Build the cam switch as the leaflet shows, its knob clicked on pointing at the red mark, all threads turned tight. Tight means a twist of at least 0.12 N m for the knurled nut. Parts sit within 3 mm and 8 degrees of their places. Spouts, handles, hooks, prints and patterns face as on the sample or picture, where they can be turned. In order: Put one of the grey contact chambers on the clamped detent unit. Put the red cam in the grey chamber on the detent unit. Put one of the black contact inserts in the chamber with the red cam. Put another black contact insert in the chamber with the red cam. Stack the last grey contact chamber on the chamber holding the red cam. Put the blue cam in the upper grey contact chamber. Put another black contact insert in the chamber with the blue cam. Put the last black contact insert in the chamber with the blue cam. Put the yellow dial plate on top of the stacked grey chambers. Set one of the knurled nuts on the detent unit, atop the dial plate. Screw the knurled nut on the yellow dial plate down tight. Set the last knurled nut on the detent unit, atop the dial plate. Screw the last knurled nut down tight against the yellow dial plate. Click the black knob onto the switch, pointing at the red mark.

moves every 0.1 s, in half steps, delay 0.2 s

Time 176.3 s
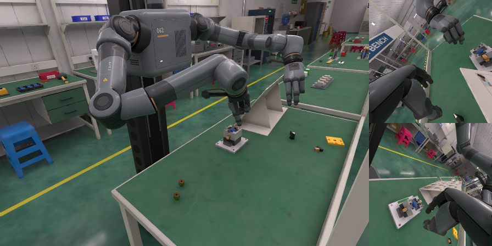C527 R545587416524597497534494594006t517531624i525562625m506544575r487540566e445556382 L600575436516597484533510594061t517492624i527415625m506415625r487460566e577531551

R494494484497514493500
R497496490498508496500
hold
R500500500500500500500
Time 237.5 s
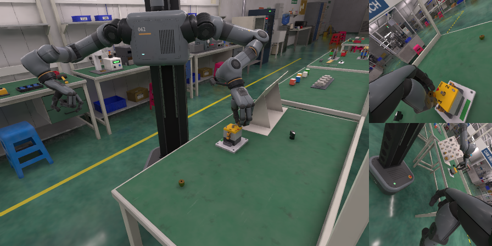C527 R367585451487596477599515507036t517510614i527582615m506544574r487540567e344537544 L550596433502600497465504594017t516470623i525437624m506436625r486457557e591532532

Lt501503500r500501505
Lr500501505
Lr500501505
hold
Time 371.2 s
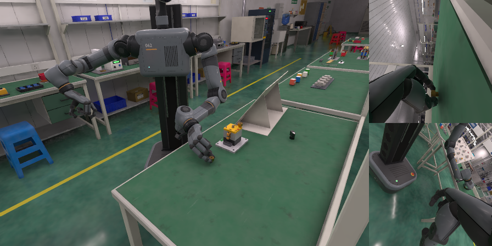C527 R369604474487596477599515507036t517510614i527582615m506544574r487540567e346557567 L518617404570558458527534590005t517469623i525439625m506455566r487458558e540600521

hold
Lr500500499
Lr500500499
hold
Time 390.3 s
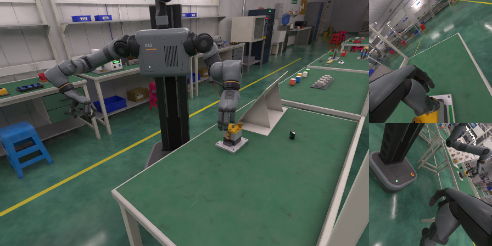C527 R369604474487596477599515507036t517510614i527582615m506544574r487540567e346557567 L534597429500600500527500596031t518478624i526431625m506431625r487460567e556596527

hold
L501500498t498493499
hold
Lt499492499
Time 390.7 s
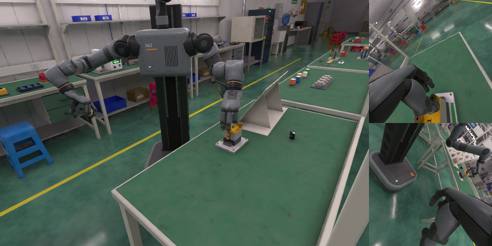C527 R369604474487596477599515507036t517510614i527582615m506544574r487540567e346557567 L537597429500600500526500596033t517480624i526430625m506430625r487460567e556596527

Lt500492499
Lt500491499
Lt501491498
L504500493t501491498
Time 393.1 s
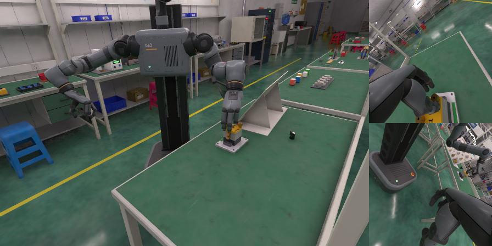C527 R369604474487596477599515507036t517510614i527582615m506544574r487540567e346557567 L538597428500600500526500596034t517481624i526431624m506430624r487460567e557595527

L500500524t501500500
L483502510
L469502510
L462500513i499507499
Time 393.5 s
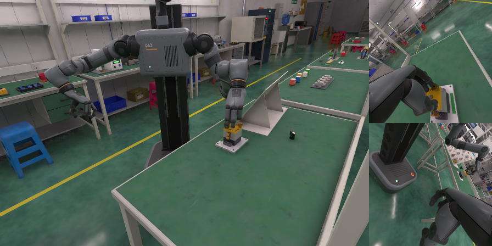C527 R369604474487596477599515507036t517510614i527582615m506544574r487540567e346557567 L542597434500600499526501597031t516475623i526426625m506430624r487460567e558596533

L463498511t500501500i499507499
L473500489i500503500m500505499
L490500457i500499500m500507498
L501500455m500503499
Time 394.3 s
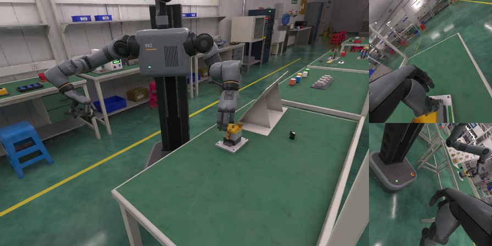C527 R369604473487596477599515507036t517510614i527582615m506544574r487540567e346557567 L534597429500600500527500596031t518479624i526431624m506431624r487460567e556596527

L523502487t498495500
L524500507e500502510
L529498536t499492499
L518498541t500497499
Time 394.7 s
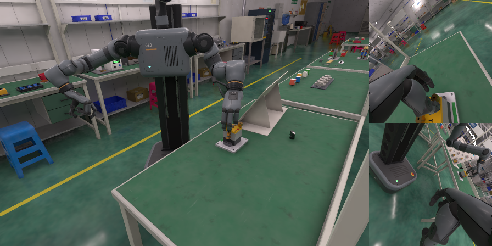C527 R369604474487596477599515507036t517510614i527582615m506544574r487540567e346557567 L537597429500600500526500596034t517481624i526431624m506430625r487460567e557595527

L499500523t500501500
L482502509i500502500
L469502510i500505500
L464500514i499506500
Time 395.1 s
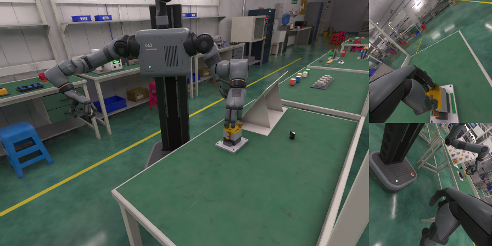C527 R369604474487596477599515507036t517510614i527582615m506544574r487540567e346557567 L542597434500600499526501597030t516474623i526426625m506430625r487460567e558596533

L465498512i499506500
L473500489i500503500
L490500457i500499500m500507498
L501500455
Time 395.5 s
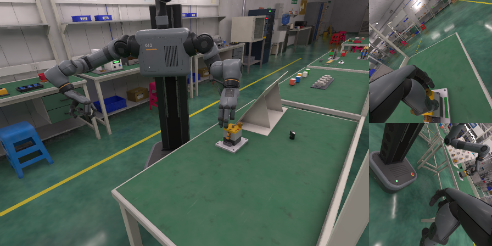C527 R369604473487596477599515507036t517510614i527582615m506544574r487540567e346557567 L535597436500600500526500596031t516476624i526431625m506425626r487460567e556597533

L506502477m500501500
L512500496m500499500
L520500499
L518502498t499497499
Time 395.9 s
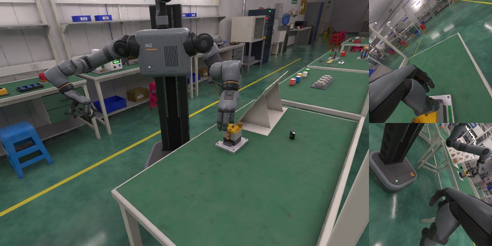C527 R369604473487596477599515507036t517510614i527582615m506544574r487540567e346557567 L534597429500600500527500596031t517479624i526430625m506431624r487460567e556596527

Lt498496499
Lt498494498
L501500498
Lt499493499
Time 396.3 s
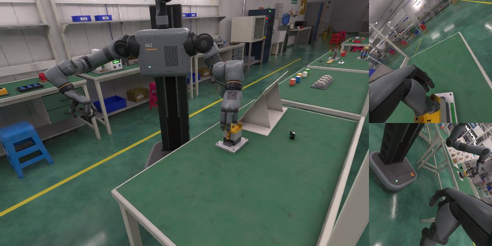C527 R369604474487596477599515507036t517510614i527582615m506544574r487540567e346557567 L537597429500600500526500596033t518480624i526430625m506430624r487460567e557595527

Lt499493499
Lt500492499
Lt500491499
hold
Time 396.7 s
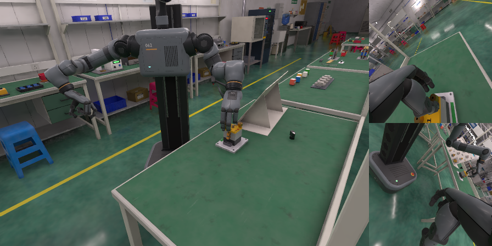C527 R369604474487596477599515507036t517510614i527582615m506544574r487540567e346557567 L537597429500600500526500596033t516479624i526430625m506430624r487460567e557595527

L504498493t500491499
L512498489t501490499
L521500505
L527500535t502490498
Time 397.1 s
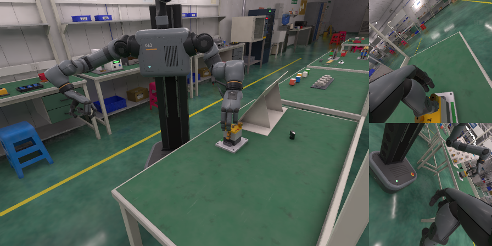C527 R369604474487596477599515507036t517510614i527582615m506544574r487540567e346557567 L537597429500600500526500596032t516479624i526430625m506430624r487460567e557595527

L516500540t501495499
L500498524t500504500
L483500510t500507501
L470500509i500505499
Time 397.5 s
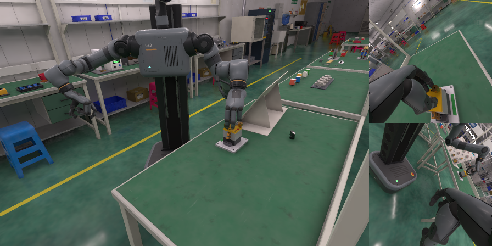C527 R369604474487596477599515507036t517510614i527582615m506544574r487540567e346557567 L541597434500600499526501596023t517469622i526428625m506430624r487460567e558596532

L465500512i499507498
L463500511
L472500488m500504499
L489500459i500499501m500506499
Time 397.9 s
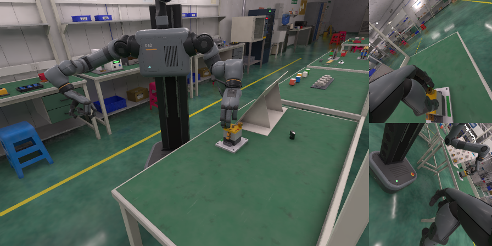C527 R369604473487596477599515507036t517510614i527582615m506544574r487540567e346557567 L537597435500600500526500597031t517475623i526430625m506426625r487460567e557596533

L502500458
L507500478m500501500
L513500495
L521500497m500499500
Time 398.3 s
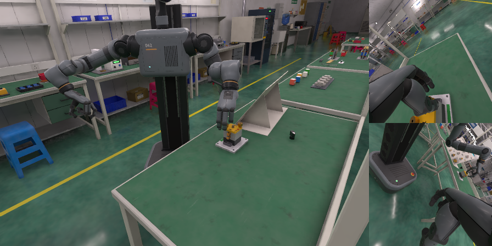C527 R369604473487596477599515507036t517510614i527582615m506544574r487540567e346557567 L533597430500600500526500596029t517476623i526431625m506431624r487460567e556596527

L524500492t497498500
L523500487t497496500
L524500507t497494499
L529500536t499493499
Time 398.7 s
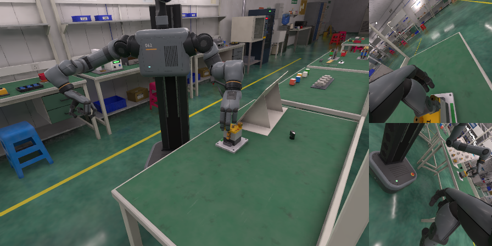C527 R369604474487596477599515507036t517510614i527582615m506544574r487540567e346557567 L537597429500600500526500596034t519481624i526430625m506430624r487460567e557595527

L518500541t500497500
L500500524t501500500
L483502510t501501500
L469500510
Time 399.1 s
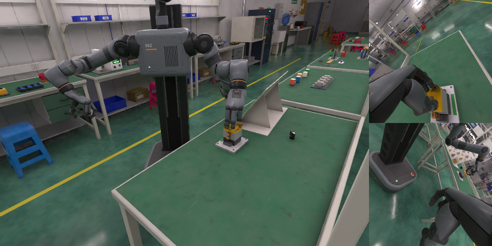C527 R369604474487596477599515507036t517510614i527582615m506544574r487540567e346557567 L542597434500600499526501596029t516475623i526428625m506430624r487460567e559595532

L462500513i499506498e484508502
L463500511i499506498
L472500488i500503499m500505499
L489500459i500499501m500507499
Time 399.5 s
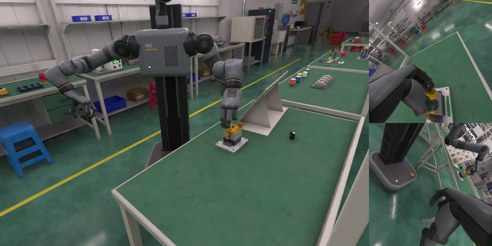C527 R369604473487596477599515507036t517510614i527582615m506544574r487540567e346557567 L537597436500600500526500597032t517476623i526429625m506426625r487460567e557597533

L503500456m500503500
L509500477m500501500
L513500495m500499500
L518500498
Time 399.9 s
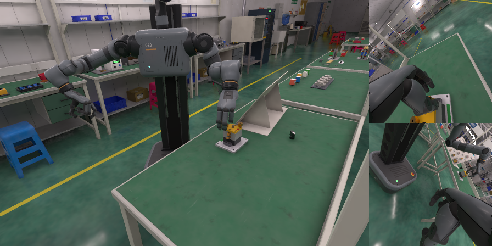C527 R369604474487596477599515507036t517510614i527582615m506544574r487540567e346557567 L533597431500600500526500596028t517476623i526431624m506431624r487460567e556596527

L523500494t497497500
L525502488
L525500505t497494499
L527500535t499493499
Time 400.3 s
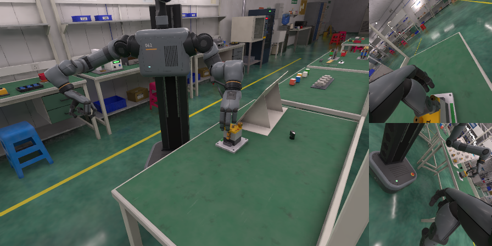C527 R369604474487596477599515507036t517510614i527582615m506544574r487540567e346557567 L537597429500600500526500596034t518481624i526430625m506430625r487460567e557595527

L518500541t500497500
L500498524t501500500
L482500512t501502500
L469500510i500505499
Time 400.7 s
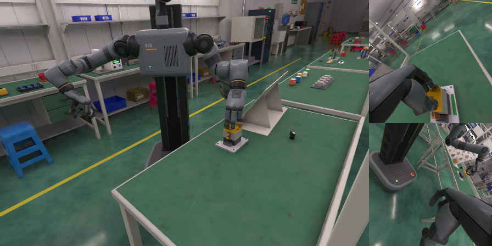C527 R369604474487596477599515507036t517510614i527582615m506544574r487540567e346557567 L542597434500600499526501596029t516475623i526428625m506430625r487460567e558596532

L462500513i499507499
L463500511i499507498
L472500488i500503499
L488500458i500499500m500507498
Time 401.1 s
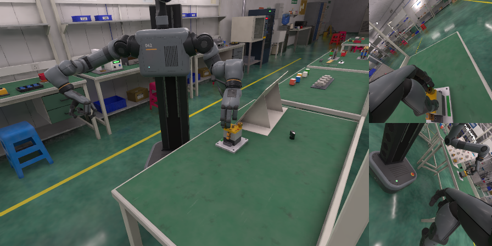C527 R369604473487596477599515507036t517510614i527582615m506544574r487540567e346557567 L537597436500600500526500597032t517476623i526429625m506426626r487460567e557596533

L500500457m500503499
L507502478m500501500
L513500495m500499500
L520498499t499498500
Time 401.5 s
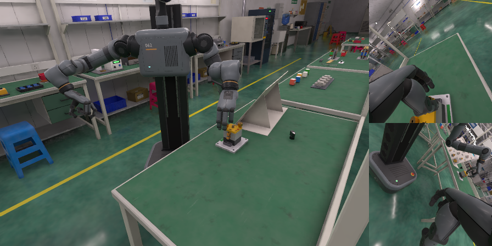C527 R369604474487596477599515507036t517510614i527582615m506544574r487540567e346557567 L533597431500600500526500596029t517476623i525431624m506431624r487460567e556596527

L518500498t497497500m500499500
hold
L506502499t496494499
hold
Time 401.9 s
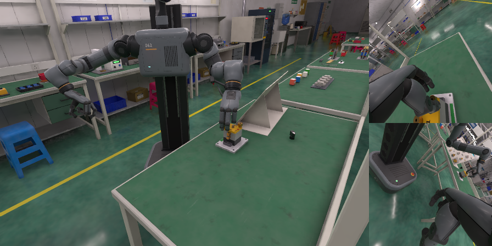C527 R369604474487596477599515507036t517510614i527582615m506544574r487540567e346557567 L536597429500600500526500596033t519480624i526431624m506430624r487460567e557595527

L501500498t498493499
L506500495t499492499
L513500487t500492499
L523500506
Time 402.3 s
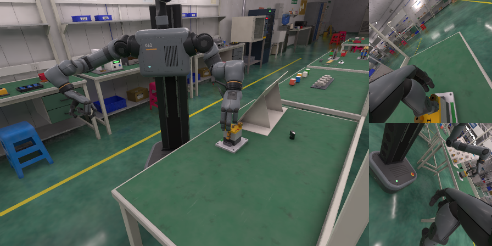C527 R369604474487596477599515507036t517510614i527582615m506544574r487540567e346557567 L537597429500600500526500596033t516480624i526431624m506430624r487460567e557595528

L527500535t502492498
L518500541t502497499
L500498524t501503500
L483500510t501505501
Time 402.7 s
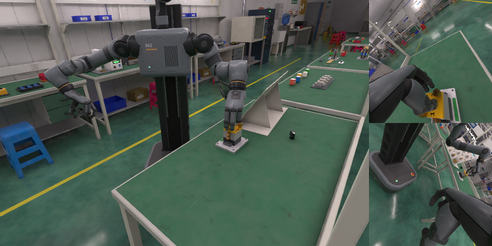C527 R369604473487596477599515507036t517510614i527582615m506544574r487540567e346557567 L541597431500600500526500596026t515472623i526431624m506430624r487460567e558595531

L469502510
L462500513i499507499
L463498511
L469500489m500504499
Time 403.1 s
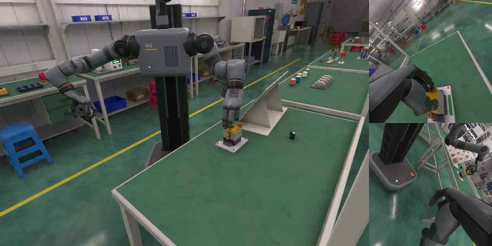C527 R369604473487596477599515507036t517510614i527582615m506544574r487540567e346557567 L538597435500600500526500596031t517475623i526426625m506430624r487460567e558596533

L488500458i500499500m500507499
L500500457
L507500478m500501500
L513500495m500499500
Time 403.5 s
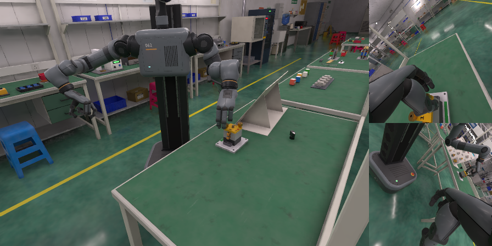C527 R369604474487596477599515507036t517510614i527582615m506544574r487540567e346557567 L533597432500600500526500596029t517476623i525432624m506430624r487460567e556596529

L521500497e499500502
L524500492
L525502488t496496499
L526500508t496493499
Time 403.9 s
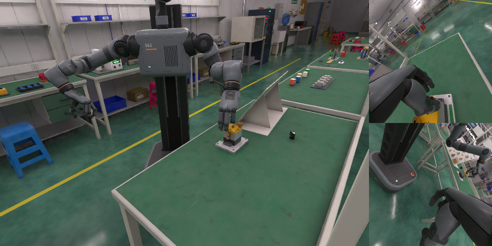C527 R369604474487596477599515507036t517510614i527582615m506544574r487540567e346557567 L535597429500600500527500596032t519479624i526430624m506431624r487460567e556595527

L529500536t497492499
L518500541t500497500
L499498523t501500500
L482500509t502502500
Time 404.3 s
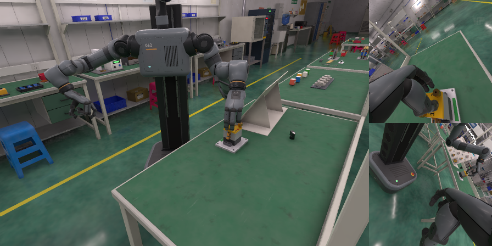C527 R369604473487596477599515507036t517510614i527582615m506544574r487540567e346557567 L541597432500600500526500596029t515475623i526430624m506430624r487460567e558595531

L469500510i499506499
L464500514i499507499
L463500511
L472500488m500505499
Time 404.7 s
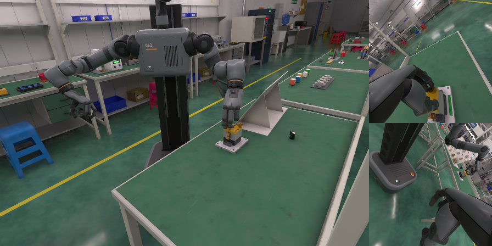C527 R369604473487596477599515507036t517510614i527582615m506544574r487540567e346557567 L538597435500600500526500596031t517476623i526427625m506430624r487460567e557596533

L489500459i500499501m500507499
L503500456
L507502478i500498500m500501500
L512500493m500499500
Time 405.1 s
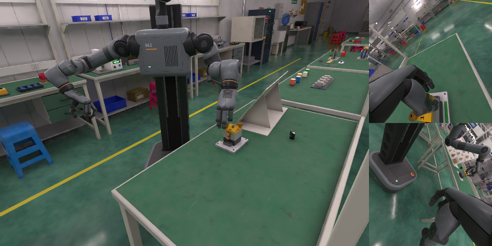C527 R369604474487596477599515507036t517510614i527582615m506544574r487540567e346557567 L533597434500600500526500596029t517476623i525432624m506429625r487460567e556596529

L518500498
L523500494t497497500
L525500488t496496500
L527500506t496494500
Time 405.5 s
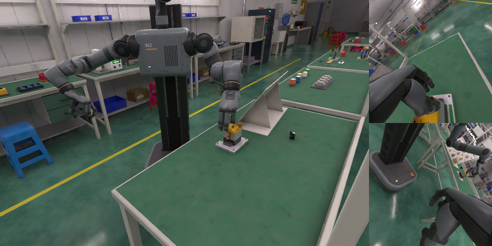C527 R369604474487596477599515507036t517510614i527582615m506544574r487540567e346557567 L535597429500600500527500596032t520479624i526430624m506430625r487460567e557595527

L529500536t498492499
L518500541t500497499
L499498523t501500500
L483500510i500503500
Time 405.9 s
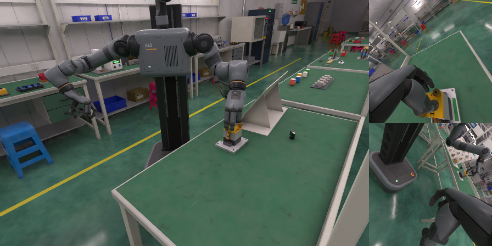C527 R369604473487596477599515507036t517510614i527582615m506544574r487540567e346557567 L541597432500600500526500596029t515476624i526430624m506430625r487460567e558595531

L469502510
L463500511t501501500i499507499
L463498511i499507499
L471500490i500502500
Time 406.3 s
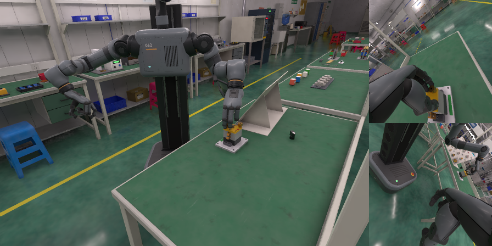C527 R369604473487596477599515507036t517510614i527582615m506544574r487540567e346557567 L538597435500600500526500596031t516476624i526426625m506430625r487460567e558596533

L489500459i500499500m500507498
L503500456m500503499
L507502478m500501500
L513500495m500499500
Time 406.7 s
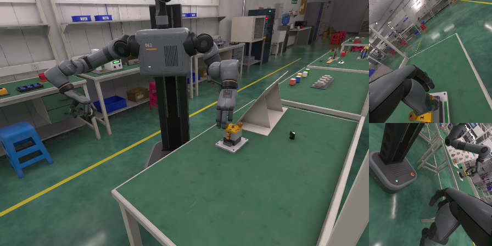C527 R369604474487596477599515507036t517510614i527582615m506544574r487540567e346557567 L533597432500600500526500596029t517476624i525432625m506430625r487460567e556596529

L518500498
L518500498t497497499m500499500
hold
Lt496495499
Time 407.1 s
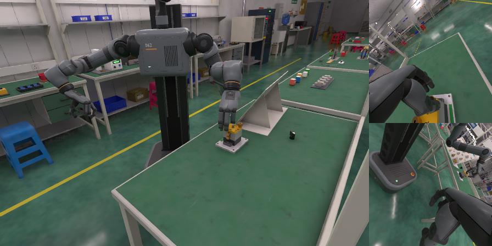C527 R369604474487596477599515507036t517510614i527582615m506544574r487540567e346557567 L535597429500600500527500596031t519479624i526431624m506431624r487460567e557595527

Lt497494499
Lt498493499
L507500493t498492499
L515500488
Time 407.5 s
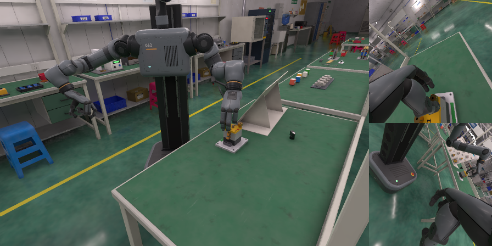C527 R369604474487596477599515507036t517510614i527582615m506544574r487540567e346557567 L537597429500600500526500596033t517480624i526431624m506430624r487460567e557595528

L523500506t499491499
L527500535t501491499e502506536
L516500540t502498500e500508536
L499500523t502503500e498506518
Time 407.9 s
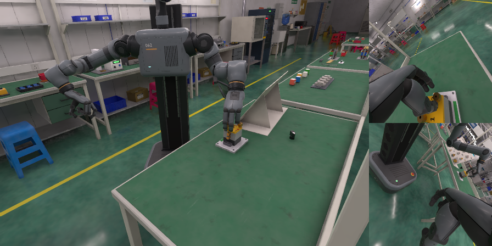C527 R369604474487596477599515507036t517510614i527582615m506544574r487540567e346557567 L539597428500600500526500596030t514477623i526431624m506430624r487460567e558595528

L482500512t501505501i500502500
L471500511t501504501
L465500512i499506499
L463500511i499506499
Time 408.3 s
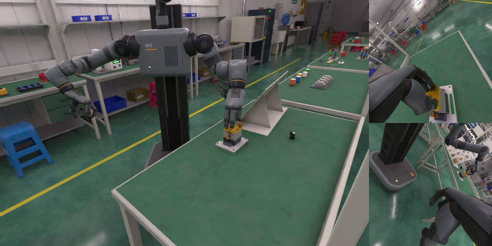C527 R369604473487596477599515507036t517510614i527582615m506544574r487540567e346557567 L540597434500600499526501597030t516474623i526425625m506430624r487460567e558596533

L471500490i500503500
L489500459i500499500m500507499
L501500455m500503500
L507502478m500501500
